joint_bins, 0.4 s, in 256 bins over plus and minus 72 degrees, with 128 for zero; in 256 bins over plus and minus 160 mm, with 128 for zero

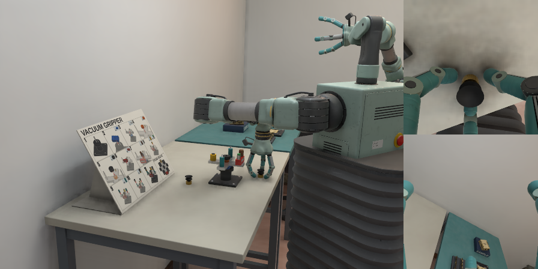R joints 89 59 -19 130 -124 90 -84, 424 -219 561, 82 57 -7, 58 -81 12, 142, tips 0 -82 147, 71 41 147, -71 41 147. L joints 86 29 -102 120 -129 96 14, 396 96 15, 0 0 -100, 66 -75 0, 38, tips 0 27 146, 23 -13 146, -23 -14 147. Torso joints 358. Base. Camera -740 1062 538, 83 -50 -24, -51 -86 1

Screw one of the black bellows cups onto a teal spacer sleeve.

128 128 128 128 128 128 128 255 128 128 128 128 128 128 128 128 128 128 128 128 128 128 128 128 46 128 124 128 125 129 128 130 130 128 128 128 128 128
